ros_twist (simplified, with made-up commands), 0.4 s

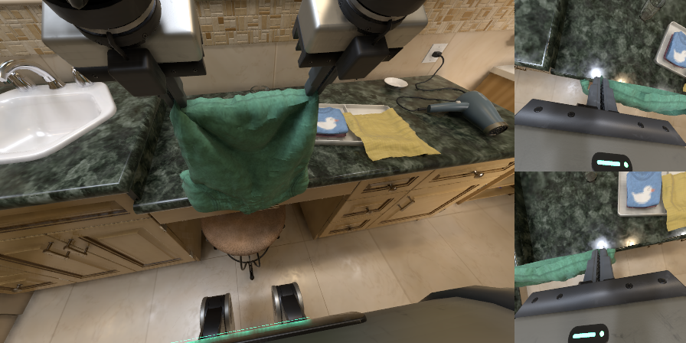R 383 -140 303, 53 2 -85, 4 -100 0, 3. L 376 71 302, 53 2 -85, 3 -100 0, 3. Base. Head -8 50. Camera 116 -11 430, 64 -9 -77, -14 -99 0

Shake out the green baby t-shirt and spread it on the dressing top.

right_twist: {linear: {x: 0.081, y: -0.008, z: -0.009}, angular: {x: 0.01, y: -0.11, z: -0.01}}
right_gripper: {position: 0.003}
left_twist: {linear: {x: 0.079, y: -0.008, z: -0.010}, angular: {x: 0.00, y: -0.11, z: 0.01}}
left_gripper: {position: 0.003}
cmd_vel: {linear: {x: 0.000, y: 0.000}, angular: {z: 0.000}}
head: {pan: 0.00, tilt: 0.00}
